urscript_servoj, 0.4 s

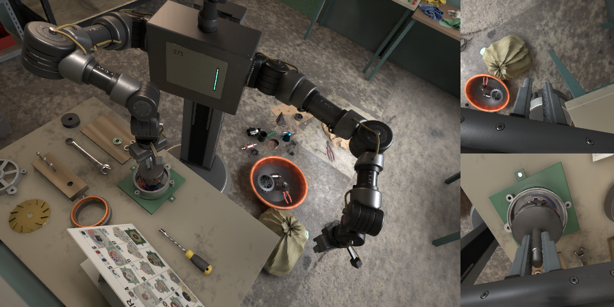R joints 112 6 -107 115 -67 13 -41, 421 -43 159, 0 0 -100, 87 -50 0, 15. L joints 105 65 -124 74 -72 12 -51, 479 620 74, 0 -1 -100, 51 -86 1, 17. Torso joints 726. Base. Camera 858 215 973, -58 -1 -81, -27 95 18
servoj([1.9506, 0.0985, -1.8692, 2.0137, -1.1770, 0.2344, -0.7148]) # right
rq_move(221) # right
servoj([1.8396, 1.1421, -2.1672, 1.2898, -1.2548, 0.2074, -0.8859]) # left
rq_move(217) # left
set_torso([0.726])
set_base([0.000, 0.000, 0.0000])

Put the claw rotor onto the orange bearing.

servoj([1.9363, 0.0969, -1.8791, 2.0273, -1.1687, 0.2012, -0.6961]) # right
rq_move(255) # right
servoj([1.8424, 1.1471, -2.1665, 1.2966, -1.2556, 0.2041, -0.8845]) # left
set_base([0.000, 0.000, -0.0001])
